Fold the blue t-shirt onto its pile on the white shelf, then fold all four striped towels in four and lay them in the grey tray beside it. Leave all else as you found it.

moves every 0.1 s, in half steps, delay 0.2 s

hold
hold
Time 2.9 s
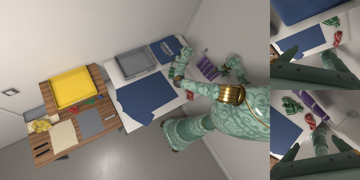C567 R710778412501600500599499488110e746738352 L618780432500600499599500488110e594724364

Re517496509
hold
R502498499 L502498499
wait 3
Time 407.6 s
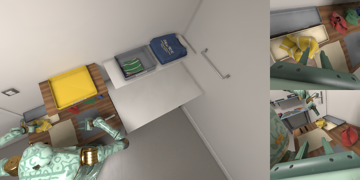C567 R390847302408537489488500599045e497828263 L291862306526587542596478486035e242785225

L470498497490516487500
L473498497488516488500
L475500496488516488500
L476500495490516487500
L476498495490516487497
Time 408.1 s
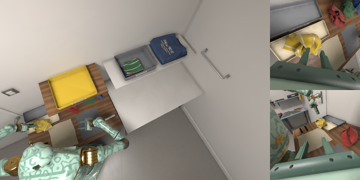C567 R390847302408537489488500599045e497828263 L282861305541587529591465475035e242784225

L476500498489514490500
L477502500490514492500
L477506497492514491500
L479510496492512491500
L479514496492512491500
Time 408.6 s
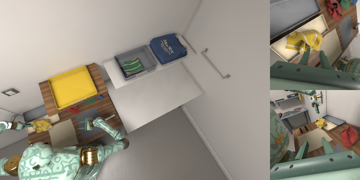C567 R390847302408537489488500599045e497828263 L276862305553584514582453467032e242786230

L480516498492512491500
L480518498490512492500
L480520498490512492497
L482522497492512491500
L482524497492512491500
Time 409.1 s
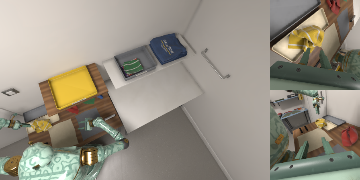C567 R390847302408537489488500599045e497828263 L270866304561579501573444462032e243791238

L483524498490512492500
L483526498490512492500
L486526499493512492500e521538541
L487524498493512492500e526548536
L494516497e517534520
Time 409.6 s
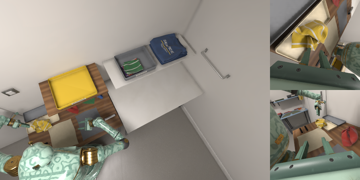C567 R390847302408537489488500599045e497828263 L265872303568572487563434459029e247798249

L498506497
hold
L500498500500500500500
hold
hold
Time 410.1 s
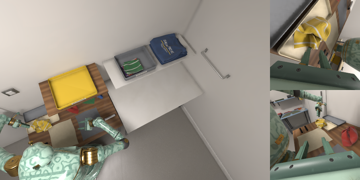C567 R390847302408537489488500599045e497828263 L263876303570569482558430458029e251804253

L495500503503500512500
L488502507505498525500e487488473
L483502507506496531500
L483502507506496531500
L486502508506496531500
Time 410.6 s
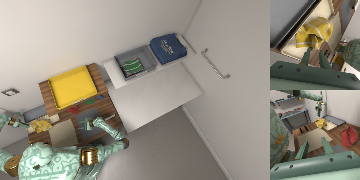C567 R390847302408537489488500599045e497829263 L262876304563575483564436457029e250803251

L488502507506496531500
L490502506507496528500
L490502506507496528500
L490502503505496529500
L492502502505498529500
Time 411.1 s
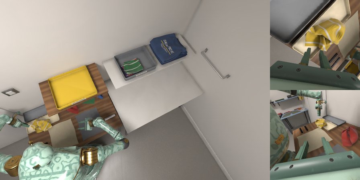C567 R390847302408537489488500599045e497829263 L258877306540591490581460457029e246798245

L494506501505498525500
L498512501504498519503
L499522503503498517500
L499530503503498517500
L502534503505498516500
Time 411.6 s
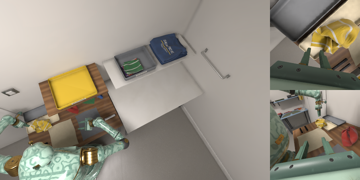C567 R390847302408537489488500599045e497829263 L256878307517598495589483458032e245796242

L504534502505498516500
L501522502
hold
hold
hold
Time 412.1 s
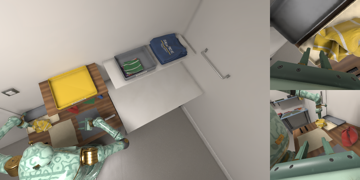C567 R390847302408537489488500599045e497829263 L257887308504600498591496459032e246799244

hold
L500514500
L500530500
L499534498
L499528498
L500522500
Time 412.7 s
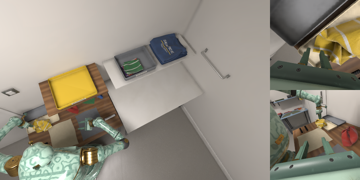C567 R390847302408537489488500599045e497829263 L256891308504600498591496459032e247801244

L500516500
L500512500
L500514500
hold
R497500502
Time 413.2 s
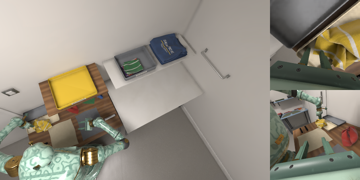C567 R390847301408537489488500599045e497828263 L256894308503600499591497459032e248803246

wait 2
L500510500
L500506500
L502504499
L502504499500500500496
hold
L503504498499500498497
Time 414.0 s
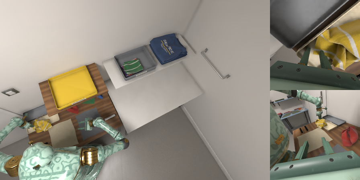C567 R390847302408537489488500599045e497829263 L256894308503600499591496459032e248803246

L505504497
L505504497499500498496
L507504496
L505504497499502498496
L507504496
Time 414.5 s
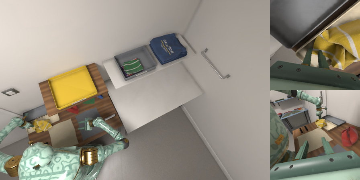C567 R390847302408537489488500599045e497829263 L257894308504600498591496459021e248803246

L504504495499500498495
L506504494498500497500
L504504495498500497495
L506504494
L504506495500500500497
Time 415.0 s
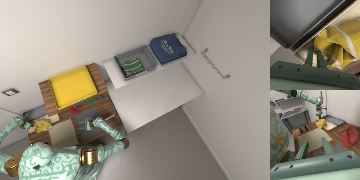C567 R390847302408537489488500599045e497829263 L258894307506600498591494459013e248803245

hold
L502508496498500501497
hold
hold
L500510493
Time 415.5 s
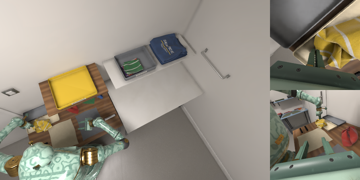C567 R390847302408537489488500599045e497829263 L259893307506600498591494459004e248803245

hold
L500512496497500499504
hold
hold
L501510495500500500500
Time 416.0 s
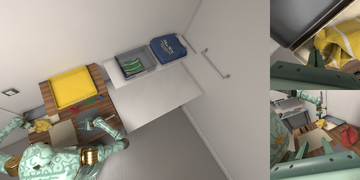C567 R390847302408537489488500599045e497829263 L259893307506600498591493459004e248803245

hold
hold
hold
L499502494
L499494494
L500490496498500501504
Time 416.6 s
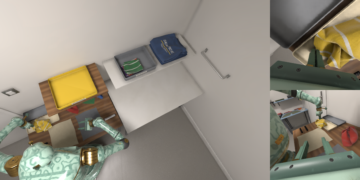C567 R390847302408537489488500599045e497829263 L259893307506600498591493459004e248803245

L502482499500500500500
L500480500
L500480500
L500480500
L499482498
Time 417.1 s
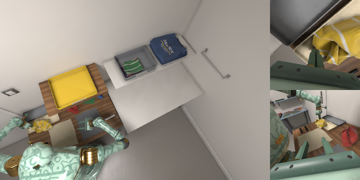C567 R390847302408537489488500599045e497829263 L259890307506600497591493459002e247801244

L499490498
hold
hold
L508486498
L516472495501500502500
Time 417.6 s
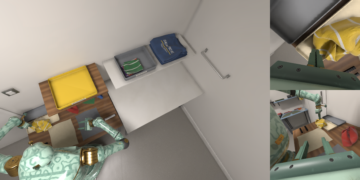C567 R390847302408537489488500599045e497829263 L259887307506600497591493459002e246799243

L518466494
L516464495
L516464495498500501500
L516462495499500503500
L516460495
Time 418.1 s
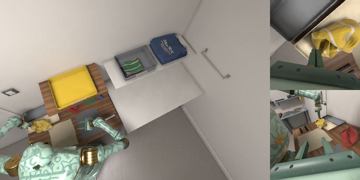C567 R390847302408537489488500599045e497829263 L262880306505600498591494459002e245797241

L516460495501500502500
L517460497
L517458497
L519456496500502500500
L519454496
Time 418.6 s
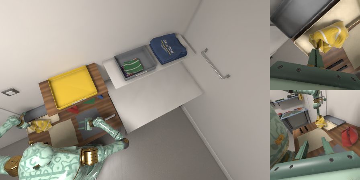C567 R390847302408537489488500599045e497829263 L267869305504600498591496459002e244793239

L520452498501502497500
L520452498501502497500
L520450498501502497500
L520448498
L521446500499502498500
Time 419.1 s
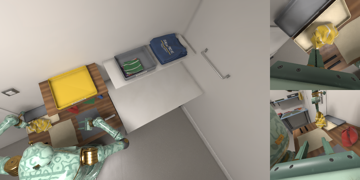C567 R390847302408537489488500599045e497829263 L272857304505600499590495458002e243789238

L520446498499504498500
L520446498501504497500
L517446497
L514448496501502497500
L514450496
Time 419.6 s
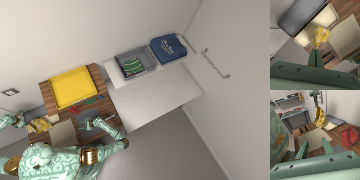C567 R390847302408537489488500599045e497829263 L277842304507600500589494455002e243786238

L512450497499502498500
L511450498499502498500
L511452498501502497500
L511452496e500480504
L511452496501502497500
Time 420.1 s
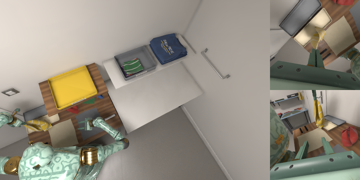C567 R390847302408537489488500599045e497829263 L281828303509600500588492454002e243783239

L510450497501504497500
L508452498
L507454496499502498500
L507454496501502497500
L507452496
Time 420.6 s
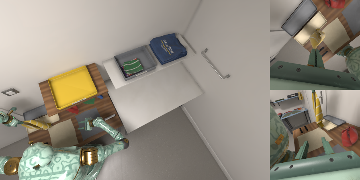C567 R390847302408537489488500599045e497829263 L283815303511599501587491452002e243779241

L505454497499502498500
L505458497499502498500
L503474498
hold
hold
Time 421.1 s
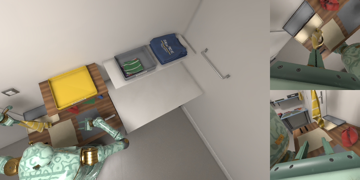C567 R390847302408537489488500599045e497829263 L285802302513599500586489450002e244775243

hold
hold
R502496499 L499496498
R501486497e500486500 L499484498502502499500e500486496
R499470498e499470498 L501470497e501468495
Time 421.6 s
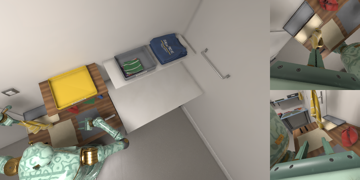C567 R390847302408537489488500599045e497829263 L285801302513599500586489450002e244774243

R499458498e499458498 L501456497e504456495
R501448497e500452500 L501446497e503450498
R502446499e500452500 L500444500e503448498
R500452500e499456498 L500450500e503452498
R500460500e496460498 L501458497e502456496
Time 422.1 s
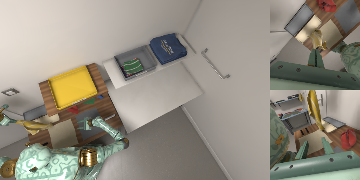C567 R390839301408537489488500599045e497820263 L285793301513599501586489449002e244766242

R500458500e498458497 L499460498e502456496
R500458500e498458497 L500458500e503456498
R500458500e499458498 L500456500e503454498
R499460498e499460498 L500460500e503456498
R499462498e498462497 L501462502e502458499
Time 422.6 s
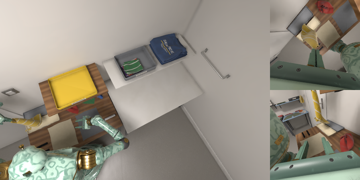C567 R390826302408537489488500599045e497808262 L285780301513599501586489450002e245753241

R500470500e494464494 L500470500e501462497
R500484500e494476494 L500484500e501472497
hold
hold
hold
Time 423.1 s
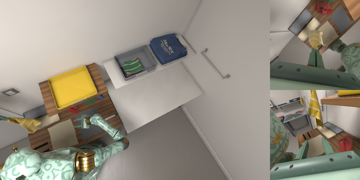C567 R390818302408537489488500599045e496799261 L285772302513599501586489449002e246743241

hold
hold
R502498499
hold
hold
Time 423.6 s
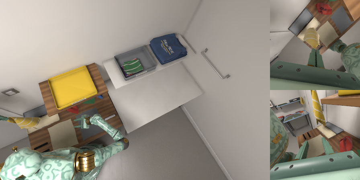C567 R390818302408537489488500599045e496799261 L285772302513599501586489450002e246743241

hold
hold
hold
hold
hold
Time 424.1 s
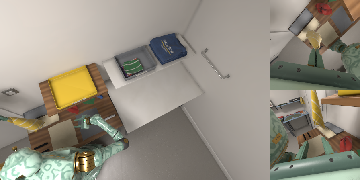C567 R390818302408537489488500599045e496799261 L285772302513599501586489449002e246743241

hold
hold
hold
hold
hold
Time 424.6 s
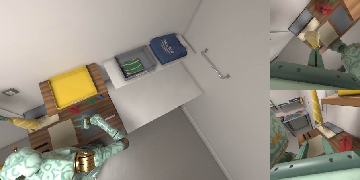C567 R390818302408537489488500599045e496799261 L285772302513599501586489449002e246743241

hold
hold
hold
hold
hold
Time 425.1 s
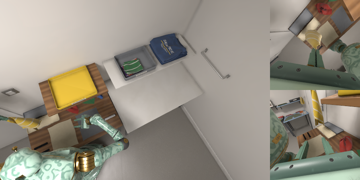C567 R390818302408537489488500599045e496799261 L285772302513599501586489449002e246743241

hold
hold
hold
hold
hold
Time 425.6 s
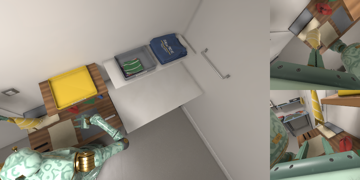C567 R390818302408537489488500599045e496799261 L285772302513599501586489449002e246743241

hold
hold
hold
hold
hold
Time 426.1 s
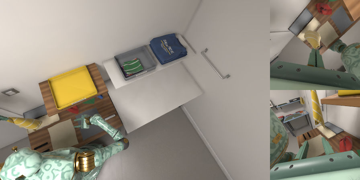C567 R390818302408537489488500599045e496799261 L285772302513599501586489449002e246743241

hold
hold
hold
hold
hold
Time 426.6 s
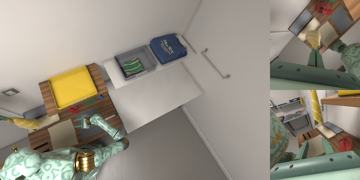C567 R390818302408537489488500599045e496799261 L285772302513599501586489449002e246743241

hold
hold
hold
hold
hold
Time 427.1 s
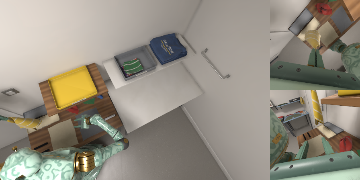C567 R390818302408537489488500599045e496799261 L285772302513599501586489449002e246743241

hold
hold
hold
hold
hold
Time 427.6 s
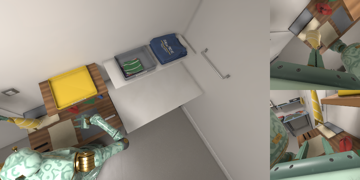C567 R390818302408537489488500599045e496799261 L285772302513599501586489449002e246743241

hold
hold
hold
hold
hold
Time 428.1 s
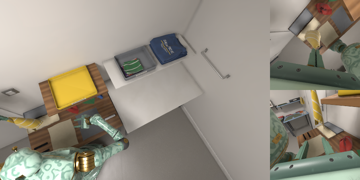C567 R390818302408537489488500599045e496799261 L285772302513599501586489449002e246743241

hold
hold
hold
hold
hold
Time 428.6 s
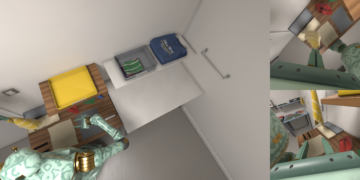C567 R390818302408537489488500599045e496799261 L285772302513599501586489449002e246743241

hold
hold
hold
hold
hold
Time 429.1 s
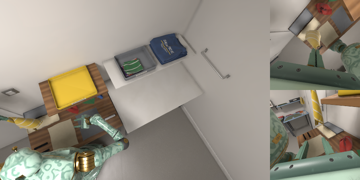C567 R390818302408537489488500599045e496799261 L285772302513599501586489449002e246743241

hold
hold
hold
hold
hold
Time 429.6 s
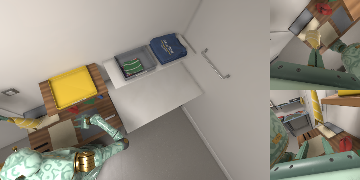C567 R390818302408537489488500599045e496799261 L285772302513599501586489449002e246743241

hold
hold
hold
hold
hold
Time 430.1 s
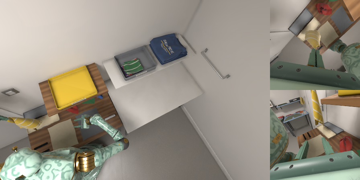C567 R390818302408537489488500599045e496799261 L285772302513599501586489449002e246743241

hold
hold
hold
hold
hold
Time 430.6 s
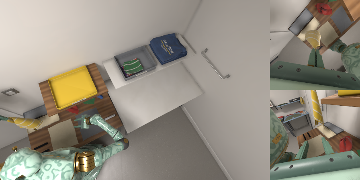C567 R390818302408537489488500599045e496799261 L285772302513599501586489449002e246743241

hold
B495498501
B487496504
B477493507
B468490509
B460487511
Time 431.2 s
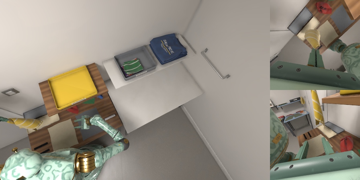C567 R391818299408537488487500599045e497799259 L286772298513599501586489450002e247743238

B453484513
B448482514
B444481515
B441480517
B439480518
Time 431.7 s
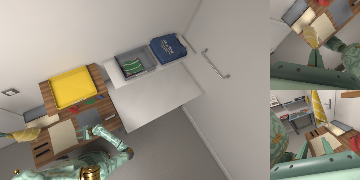C567 R398818276409537484483500599045e505799243 L294772270513599502588489454002e256743211

B439480517
B442481516
B445481515
B450483514
B454485513
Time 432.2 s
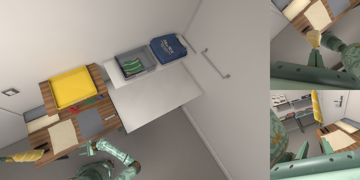C567 R410818246410537478477500597045e518799220 L306772233513599503591489460002e272743172

B462488511
B470490508
B479493506
B488496503
hold
